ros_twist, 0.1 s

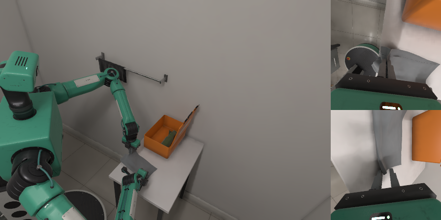R 541 -133 27, 51 43 -74, 57 48 67, 21. L 503 69 48, -1 0 -100, 65 -76 -1, 3. Base. Camera 312 -755 1063, 35 71 -61, 93 -36 10

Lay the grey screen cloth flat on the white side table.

right_twist: {linear: {x: -0.062, y: -0.045, z: 0.048}, angular: {x: 0.00, y: 0.00, z: 0.00}}
right_gripper: {position: 0.021}
left_twist: {linear: {x: 0.000, y: 0.000, z: 0.000}, angular: {x: 0.00, y: 0.00, z: 0.00}}
left_gripper: {position: 0.004}
cmd_vel: {linear: {x: 0.000, y: 0.000}, angular: {z: 0.00}}
